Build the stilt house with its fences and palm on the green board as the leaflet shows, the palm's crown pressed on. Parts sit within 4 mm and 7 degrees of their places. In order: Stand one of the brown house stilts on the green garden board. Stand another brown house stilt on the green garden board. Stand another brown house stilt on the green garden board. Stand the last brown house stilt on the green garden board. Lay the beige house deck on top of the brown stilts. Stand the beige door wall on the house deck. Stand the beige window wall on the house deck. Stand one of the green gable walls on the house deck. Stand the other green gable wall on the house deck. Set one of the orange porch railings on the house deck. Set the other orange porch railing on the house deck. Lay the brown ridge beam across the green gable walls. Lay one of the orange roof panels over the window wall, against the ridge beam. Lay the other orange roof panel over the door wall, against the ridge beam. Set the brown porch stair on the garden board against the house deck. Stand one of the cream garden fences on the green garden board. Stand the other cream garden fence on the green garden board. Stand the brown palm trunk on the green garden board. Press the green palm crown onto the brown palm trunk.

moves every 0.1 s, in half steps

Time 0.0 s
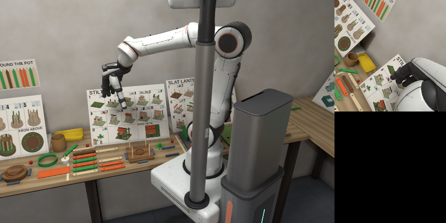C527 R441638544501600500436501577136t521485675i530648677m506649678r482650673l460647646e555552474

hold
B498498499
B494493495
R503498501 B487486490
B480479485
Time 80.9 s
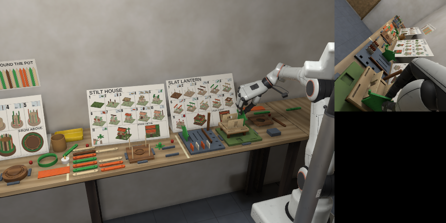C527 R604682597483595526403489477000t522555676i524575678m509564589r485560580l469560572e646601492

hold
R500506500497500499500
R499512503492500498500
R499510503
hold
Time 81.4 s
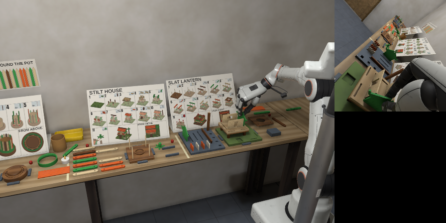C527 R604684597484596522403489478000t522555676i524575678m509564589r485560580l469560572e646602495

hold
Rt501508498i501492498r500501499
Rt500503499i500497499
Rt500499500i500501500r500499500
Rt500499500r500499500
Rt500498500i500502500
Rt501498500i500502500
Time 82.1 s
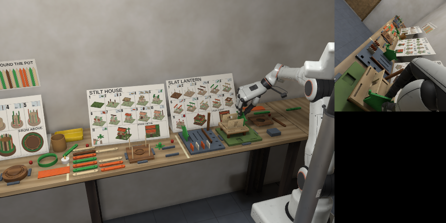C527 R604684597484596522403489478000t521553676i524577678m509564589r486560580l469560572e646602495

Rt500494500i499508500m500499502r500500502l500499502
Rt500493500i498509500m500501505r500499502l500500504
Rt500496500m500499507r500498508l500499505
Rt500498500m500498511r500499506l502497508
Rr500499504
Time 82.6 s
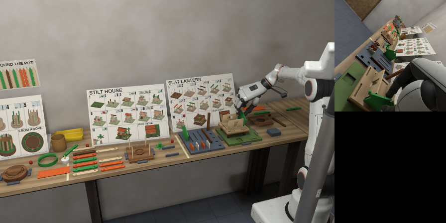C527 R604685597484596522403489478007t521547676i522586678m509563597r486558587l469558578e646602495

Rm500500503r500500503l501499503
R501492497m500500503r500500503l500500503
R501470497r500500503
R496448497r500500503
R477442492m500500502r500500503l501499501
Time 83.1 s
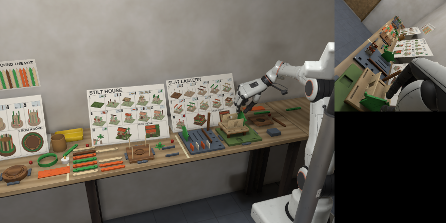C527 R604679597484596522403489478007t521546676i522586678m509562604r486558591l469556584e646602493

R451450486
R424468479500498500500r500500502
R409488473502498499500
R404498472
R403498470500498500500
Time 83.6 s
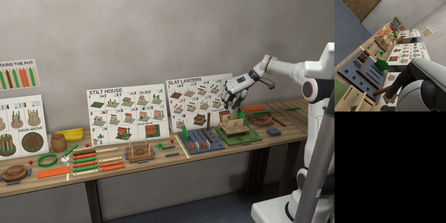C527 R583672592485596522403490477007t521546676i522586678m509562605r486557594l470555585e642600489

R404498472
R404498472
R404500472503500501500
R405502473
R404508472501498502500
